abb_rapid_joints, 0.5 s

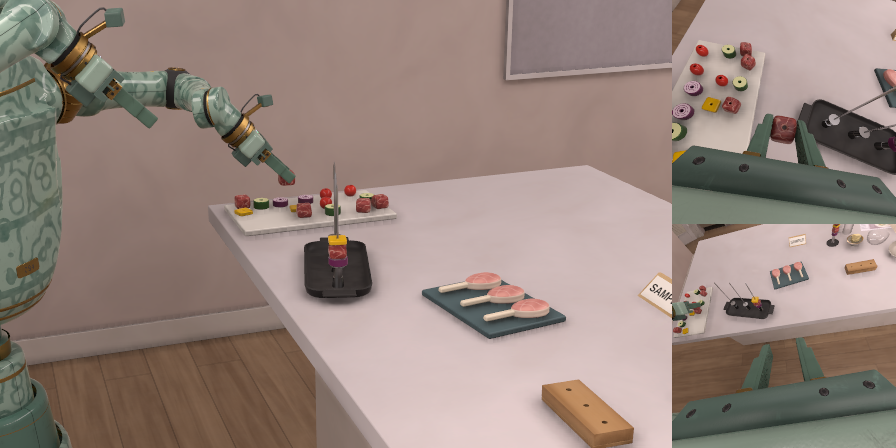R joints 113 46 -72 103 -107 86 -11, 525 -125 391, 48 52 -71, 74 -68 1, 34. L joints 55 78 -52 129 73 -109 -59, 467 439 148, 56 44 -71, 62 -78 0, 31. Torso joints 346. Base. Camera 1446 -1416 734, -40 86 -32, 91 42 -1
T_ROB_R: MoveAbsJ [113.0,46.1,-71.6,102.7,-107.2,86.2,-10.5], vmax, fine, tool0;
T_ROB_R: g_MoveTo 34.0;
T_ROB_L: MoveAbsJ [55.4,78.3,-51.7,129.3,72.8,-109.2,-59.4], vmax, fine, tool0;
T_ROB_L: g_MoveTo 31.0;
Set_torso [346.1];
Set_base [0.0,0.0,0.0];

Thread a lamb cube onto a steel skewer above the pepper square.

T_ROB_R: MoveAbsJ [113.0,46.2,-71.6,102.7,-107.2,86.1,-10.6], vmax, fine, tool0;
T_ROB_L: MoveAbsJ [70.4,55.8,-52.8,120.3,86.9,-133.7,-53.2], vmax, fine, tool0;
T_ROB_L: g_MoveTo 30.0;
Set_base [0.0,-0.1,0.0];
